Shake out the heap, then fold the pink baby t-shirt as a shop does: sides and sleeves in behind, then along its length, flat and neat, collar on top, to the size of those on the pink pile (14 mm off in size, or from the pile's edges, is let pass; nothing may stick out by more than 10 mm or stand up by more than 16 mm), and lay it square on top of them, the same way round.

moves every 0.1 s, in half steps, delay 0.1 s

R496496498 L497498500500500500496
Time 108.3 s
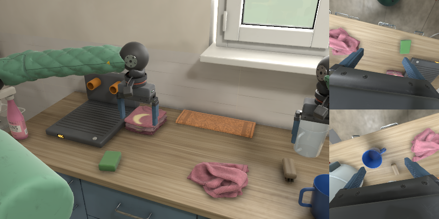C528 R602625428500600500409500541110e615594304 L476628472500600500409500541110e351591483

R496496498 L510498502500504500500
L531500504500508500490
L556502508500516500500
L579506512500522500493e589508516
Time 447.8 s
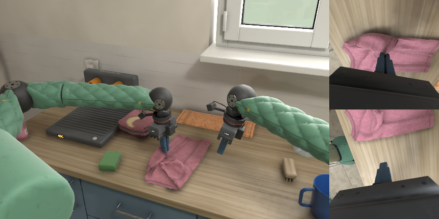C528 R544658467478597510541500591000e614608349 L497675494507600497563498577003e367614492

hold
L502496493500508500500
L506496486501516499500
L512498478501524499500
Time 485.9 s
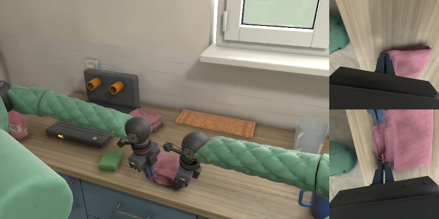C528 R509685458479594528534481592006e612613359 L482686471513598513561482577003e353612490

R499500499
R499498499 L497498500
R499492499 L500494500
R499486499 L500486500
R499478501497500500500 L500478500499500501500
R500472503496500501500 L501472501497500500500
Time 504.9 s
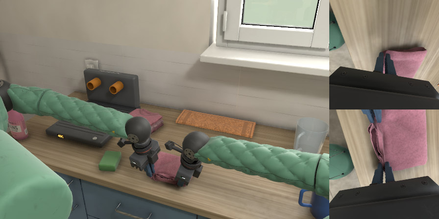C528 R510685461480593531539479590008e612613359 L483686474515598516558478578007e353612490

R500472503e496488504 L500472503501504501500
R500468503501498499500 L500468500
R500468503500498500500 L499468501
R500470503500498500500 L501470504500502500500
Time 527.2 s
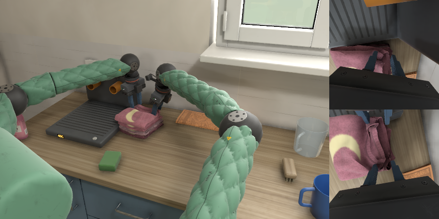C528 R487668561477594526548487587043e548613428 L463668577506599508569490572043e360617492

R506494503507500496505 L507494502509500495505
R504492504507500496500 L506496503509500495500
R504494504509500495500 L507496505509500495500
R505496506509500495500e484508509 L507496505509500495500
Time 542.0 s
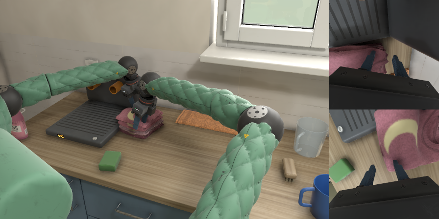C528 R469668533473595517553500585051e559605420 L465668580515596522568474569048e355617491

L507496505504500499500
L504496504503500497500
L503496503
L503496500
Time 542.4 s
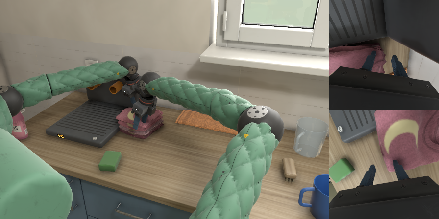C528 R469668533473595517553500585051e559605420 L466668581516596524567472568045e355617492

hold
hold
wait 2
L500498497503500500500
hold
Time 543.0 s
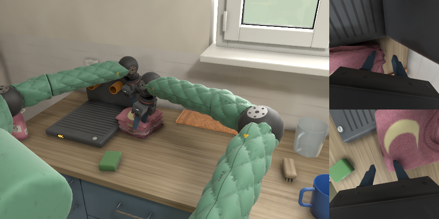C528 R469668533473595517553500585051e559605420 L467668582516596524567471568045e356618492

L500498497501500499500
L500498497503500497500
L501498499503500497497
L503498500504500499500
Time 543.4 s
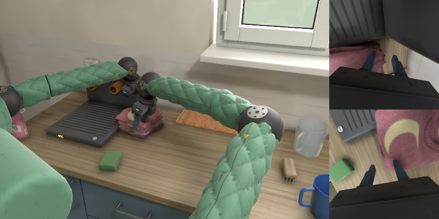C528 R469668533473595517553500585051e559605420 L466668582517595526567469568045e355618491

L504498502504500499500
L506498503504500496500
L506496503504500496500
L504498504
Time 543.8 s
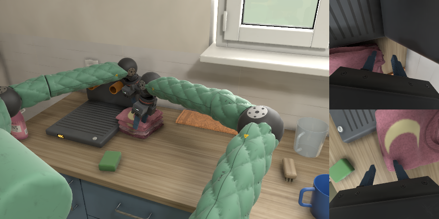C528 R469668533473595517553500585051e559605420 L467668583519594528566466567043e354618491

L504498504504500499500
hold
hold
hold
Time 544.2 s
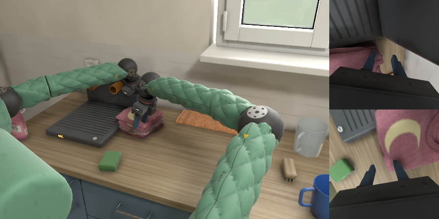C528 R469668533473595517553500585051e559605420 L468668584520593530566465566042e354619491

R503486497
R504474496
R509464495 L502496496
R510462496
R513466502504500499500
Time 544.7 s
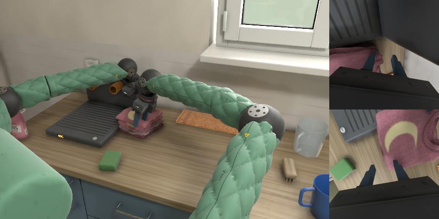C528 R470664533473595517553500585051e559604420 L468668583520593530566465566042e354618491

R517476509506500497500
R523484519506498497500
R527486529506498497497
R530488538507500496500e477510519
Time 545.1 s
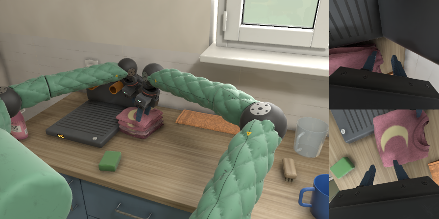C528 R474659535474594520552497585051e559602419 L468668583520593530566465566042e354618491

R529490541507500496500
R527490541507498496500
R527492544507498496500
R524496541510498493500
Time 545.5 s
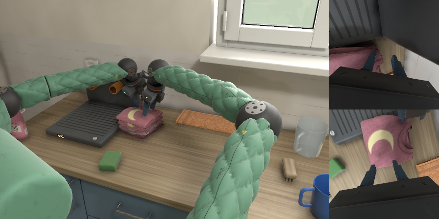C528 R480658544476594524551492586048e557602420 L468668583520593530566465566042e354618491

R522498542512498492500
R522500542514498492500
R522504542514498492500
R518508535513498491500
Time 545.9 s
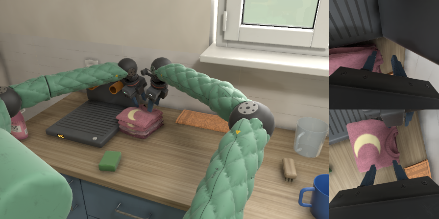C528 R484658554480593531549482585048e553604423 L468668583520593530566465566042e354618491

R512512527512498492500
R508524517510498493500
R505534509507498496500
R504532504506500497500
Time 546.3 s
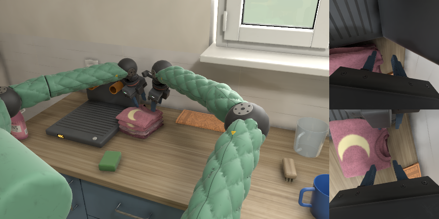C528 R487662561485591538546473584048e551605425 L468668583520593530566465566042e354618491

R501520501
R500510497
hold
hold
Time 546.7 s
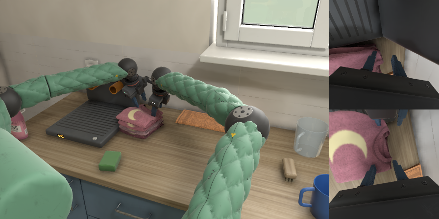C528 R487667562486591540546471584048e552608425 L468668583520593530566465566042e354618491

hold
R501496499
R503496500
R504498502501500499500
R506498503
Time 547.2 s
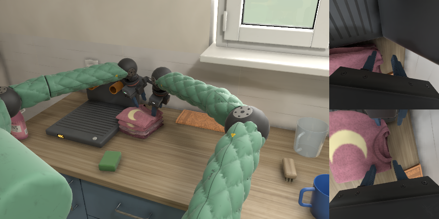C528 R487667562486591540546471584048e551608425 L468668583520593530566465566042e354618491

R505496506504500499500
R505496506504500499497
R507498505
R507498505503500497500
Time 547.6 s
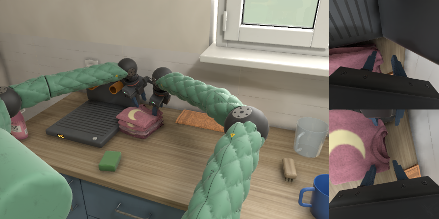C528 R488667563487590541546469583047e551608426 L468668583520593530566465566042e354618491

R504496504
R504496504504500499500
R504498504
R504498502
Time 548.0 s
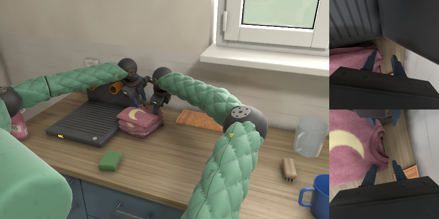C528 R489667565488589543545467583045e551608426 L468668583520593530566465566042e354618491

hold
hold
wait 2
R500492497 L501494499
R500484497 L501488499499500501503
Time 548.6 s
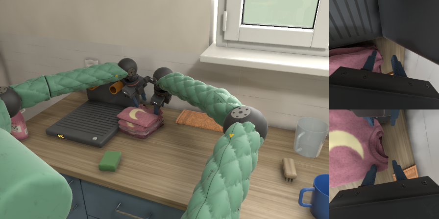C528 R490667565488589543545466583045e551609426 L468668583520593530566465566042e354618491

R502478496 L503480497497500503503
R502472496499500501500 L502474496494500503500
R503472494494500503500 L499472493493500504500
R503472494493500504500 L496470490491500505500
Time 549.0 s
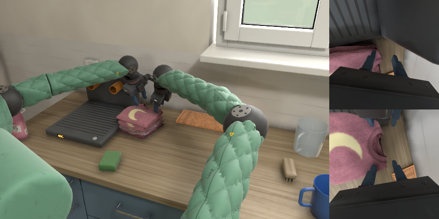C528 R490664565487589543545467583045e550607426 L468665583518594528567467567045e356617492

R503474494491500505500 L495470488490498507500
R502476493491500505503 L493472487488498508500
R499476490490500507500e472514517 L492474486488496508503
R496476487488500508500 L489476483488496508500
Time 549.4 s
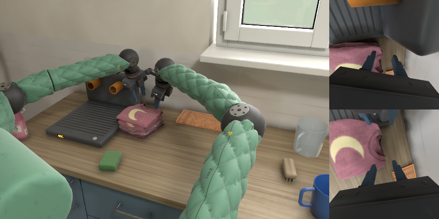C528 R490659565484591537546473585046e549607426 L467660582514597521567475570045e359614491

R496480487490500507500 L488480484490496507500
R498488489493500504500 L492484488493498504500
R500492492497500503500 L496490493496498501500
hold
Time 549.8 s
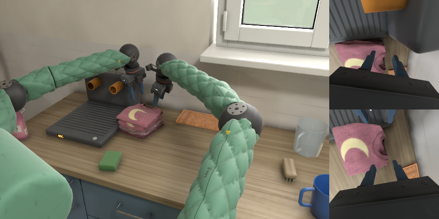C528 R489656563480593530547482586048e547606427 L464656579509599514566484573048e361612491

hold
hold
R500498489497502500500 L492498491499498501500
R498498477494502500500 L482498484496496501500
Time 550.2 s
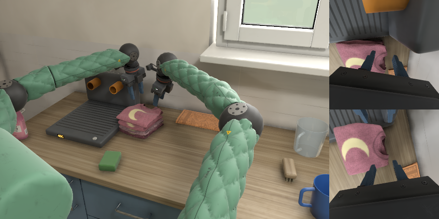C528 R489656563480593530547482586048e548606427 L464656579509599513566484574048e361612491

R499498466492502500500 L470496476493492504500
R496498457489502500500 L464496470491490502497
R496500455487504501500 L463498469490490504500
R496502457487504501497 L463502472490490504500
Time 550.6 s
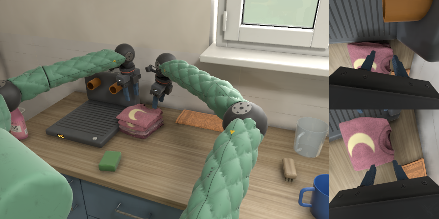C528 R488656556480595524549488586048e550605425 L458656574507599509562489578048e355612490

R499504460486504499500 L467502473490490504500e496506501
R496504463486504499500 L468502475490490504500
R494504464487504498500 L468502475490490504500
R496508463487502498500 L467504473491490502500
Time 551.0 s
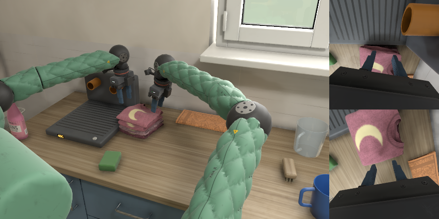C528 R488658548481597515552497585045e552603424 L450658569504600502556497583045e349612489

R494512464489502494500 L467510476
R497518467491500490500 L468518477
R497524473492500488500 L477526481
R501530480492500488500 L485530487
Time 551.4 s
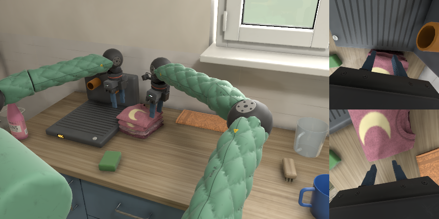C528 R486661541487599508552500585045e552602423 L443661565503600499553499585045e342613488

R502534487496500493500 L493534493499500501500
R503536494 L497536497
R504532496e487526518 L501530499
R502522496 L500522497
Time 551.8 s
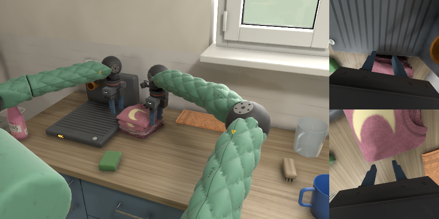C528 R487669540491599505553500585045e552604424 L442669564503600498553500585045e339617488

R499508496 L499510496
hold
hold
hold
hold
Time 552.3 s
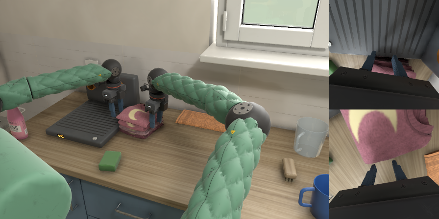C528 R486672540491599505553500585045e552604424 L442672564503600498553500585045e339618488

hold
R499496499 L503496497
R497496500 L506496495
R494496500 L507496493
R494496500 L509496492
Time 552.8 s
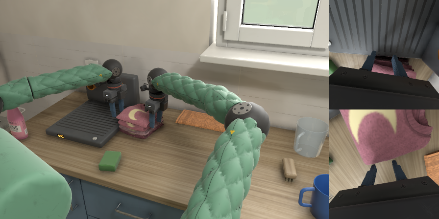C528 R486672540491599505553500585045e551605424 L442672564503600498553500585045e339618488

R493496501 L509496492
R493498501 L509496492
R493498501 L509496492
R494496503 L509496492
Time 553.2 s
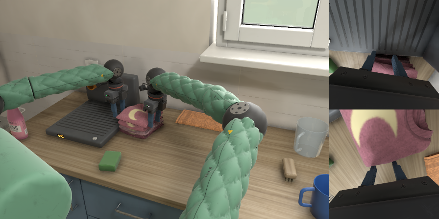C528 R485672541491599505553500585045e550605425 L444672563503600498553500585045e340618488

R496496501 L507496493
R497496500 L505496493
R499496499
L502496496
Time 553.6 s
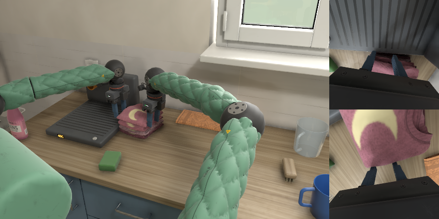C528 R484672542491599505553500585045e549605426 L445672562503600498553500585045e340618488

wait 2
R500496497 L504496496
R499496499 L506496495
R497498500 L507496493
R496498498 L507496493
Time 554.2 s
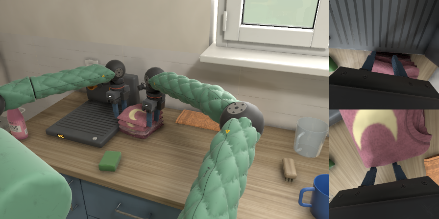C528 R483672542491599505553500585045e548605426 L446672561503600498553500585045e341618488

R496496498 L505496493
R497496497
L500496494
R497498494 L500496494
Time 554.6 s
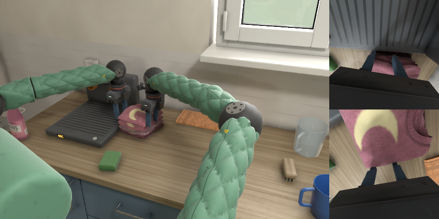C528 R482672542491599505553500585045e547605427 L447672561503600498553500585045e341618488

R496496493 L499496493
R496496490 L498496491
R495496488 L498496491
R496496487 L498496491
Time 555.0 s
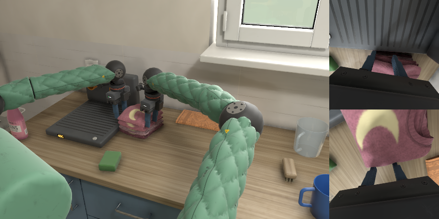C528 R481672541491599505553500585045e548605426 L446672560503600498553500585045e340618488

R495496486 L498496491
R495496486 L496496490
R496496487 L496496490
R496496490
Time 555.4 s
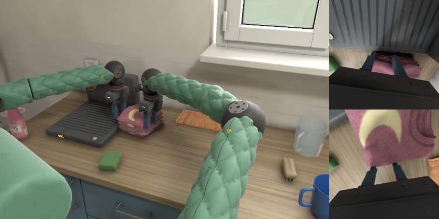C528 R480672539491599506553500585045e549604426 L445672558503600498553500585045e339618488

R499498493 L500496494
hold
hold
hold
R497496494
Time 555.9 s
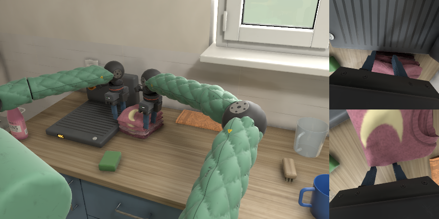C528 R480672538491599506553500585045e549604425 L445672558503600498553500585045e338618487

R496496493 L500496494
R498496491 L499496493
R496496490 L498496491e511502503
R495496488 L498496491
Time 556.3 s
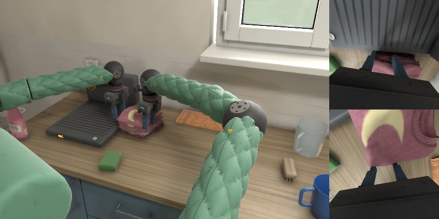C528 R479672537491599506553500585045e550604425 L445672557503600498553500585046e338618487

R495496488 L498496491
R496498490 L498496491
R498498491 L499496493
hold
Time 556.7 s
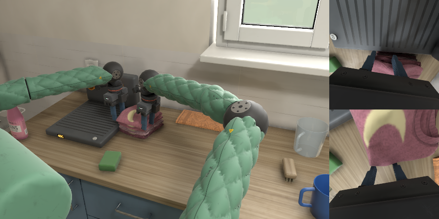C528 R478672535491599506553500585045e550603425 L444672556503600498553500585046e337617487

hold
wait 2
R507496493 L493494501
R515496489 L486494505
R518494487 L483494508
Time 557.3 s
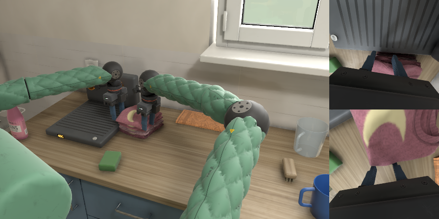C528 R479672535491599505553500585045e551603424 L443672557503600498553500585045e336617487

R516490488 L484490509
R510482491501500501500 L487482507
R504476496503500503500 L494474503
R503468497503500506500 L500468500
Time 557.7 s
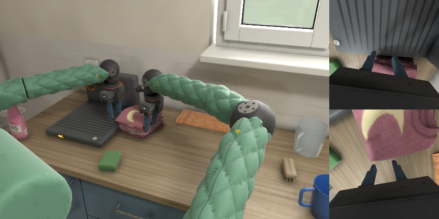C528 R481670533491599506553500585045e554602422 L440669559503600498553500585045e334617486

R503464500504500507500 L503464500
R503464503504500507500e496504504 L506464500
R501468507505500509500 L507468502
R500470511505500509500 L510470502
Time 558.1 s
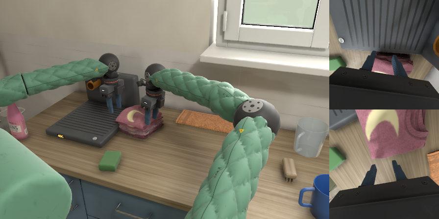C528 R482663534486599509553500585045e556601420 L441663559503600498553500585045e335615486

R501474513505500509500 L514472503
R502478511505500506500 L515476502
R504484510504500504500 L513480502
R501488504
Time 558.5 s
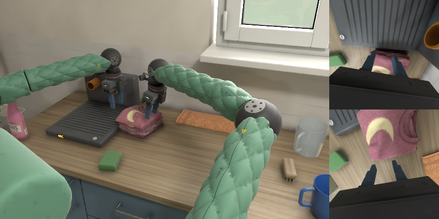C528 R482659537481597512553500585045e557601420 L443658561503600498553500585045e339613486

hold
hold
hold
R501496504501500501500 L508496500500502500500
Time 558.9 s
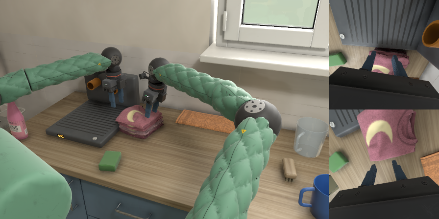C528 R482658538480597513553500585045e557601420 L443658561503600498553500585045e339612487

R504494513 L517496506500504500500
R505494523501498504500 L528496512499506501500
R506494530503496506500 L532496517500506503500
R507494534503496506500 L536496518500506503500
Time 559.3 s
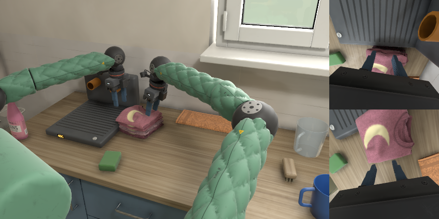C528 R482657542478597513552500586045e555602421 L447657563502600497556501583045e343612488

R509492533503498506500 L533496518500508503500
R507492531503498506500 L530494518500508503500
R507494531503498506500 L530494518500508503500
R510496532503498506500 L530496518500506503500
